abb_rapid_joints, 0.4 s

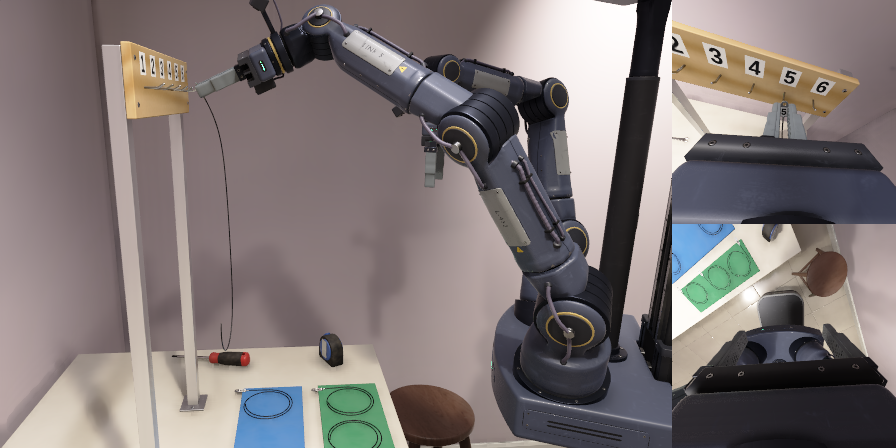R joints -35 12 11 82 -16 101 46, 336 -55 1233, 0 0 -100, 0 -100 0, 110. L joints -7 30 23 40 -73 65 49, 679 299 1412, 82 38 -42, 49 -86 17, 10. Torso joints 524. Camera 175 1049 1395, 32 -92 -24, -94 -34 1
T_ROB_R: MoveAbsJ [-35.1,12.5,11.5,81.8,-16.4,100.5,45.7], vmax, fine, tool0;
T_ROB_R: g_MoveTo 110.0;
T_ROB_L: MoveAbsJ [-7.5,29.7,23.3,40.2,-72.8,65.0,48.9], vmax, fine, tool0;
T_ROB_L: g_MoveTo 9.6;
Set_torso [524.2];

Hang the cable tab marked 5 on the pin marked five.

T_ROB_L: MoveAbsJ [-7.0,30.2,23.2,39.8,-72.6,64.5,48.7], vmax, fine, tool0;
T_ROB_L: g_MoveTo 7.4;
